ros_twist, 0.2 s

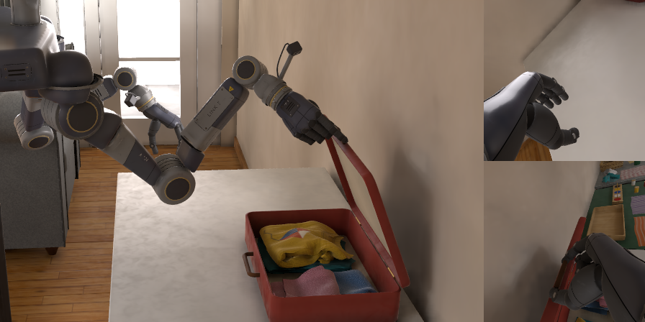R 618 -354 345, 78 -21 -59, -26 -97 0, 29, tips 16 16 124, 16 75 125, 6 45 63, -10 43 56, -22 42 51. L 427 265 123, 0 0 -100, -92 40 0, 50, tips 14 -15 124, 21 -79 125, 4 -80 125, -13 -79 121, -28 -82 109. Base. Camera -180 -1695 858, 37 86 -35, 92 -39 2

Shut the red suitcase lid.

right_twist: {linear: {x: -0.087, y: 0.025, z: -0.040}, angular: {x: -0.01, y: -0.03, z: 0.00}}
right_gripper: {position: 0.013}
right_thumb: {thumb_x: 0.000, thumb_y: 0.000, thumb_z: 0.000}
right_index: {index_x: 0.000, index_y: 0.000, index_z: 0.000}
right_middle: {middle_x: 0.000, middle_y: 0.000, middle_z: 0.000}
right_ring: {ring_x: 0.000, ring_y: 0.000, ring_z: 0.000}
right_little: {little_x: 0.000, little_y: 0.000, little_z: 0.000}
left_twist: {linear: {x: 0.000, y: 0.000, z: 0.000}, angular: {x: 0.00, y: 0.00, z: 0.00}}
left_gripper: {position: 0.050}
left_thumb: {thumb_x: 0.000, thumb_y: 0.000, thumb_z: 0.000}
left_index: {index_x: 0.000, index_y: 0.000, index_z: 0.000}
left_middle: {middle_x: 0.000, middle_y: 0.000, middle_z: 0.000}
left_ring: {ring_x: 0.000, ring_y: 0.000, ring_z: 0.000}
left_little: {little_x: 0.000, little_y: 0.000, little_z: 0.000}
cmd_vel: {linear: {x: 0.000, y: 0.000}, angular: {z: 0.00}}
